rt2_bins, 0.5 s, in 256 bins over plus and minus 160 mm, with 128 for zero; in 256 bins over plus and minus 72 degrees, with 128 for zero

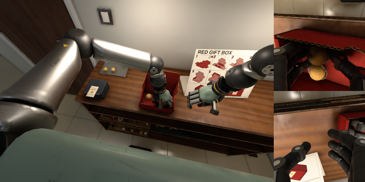R 426 -237 134, 9 13 -99, 1 99 14, 31, tips 0 -25 145, 23 24 147, 0 24 147, -23 24 147. L 447 -94 29, -3 -32 -95, 4 95 -32, 38, tips 0 27 145, 23 -20 146, 0 -29 147, -23 -21 146. Base. Head 11 55. Camera 126 12 604, 56 11 -82, 19 -98 0

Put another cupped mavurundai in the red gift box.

0 128 128 128 128 128 128 192 128 128 128 128 128 128 128 128 128 128 128 128 131 136 149 128 128 128 162 128 131 128 128 123 128 128 125 127 128 123 128 128 128 128 128 128
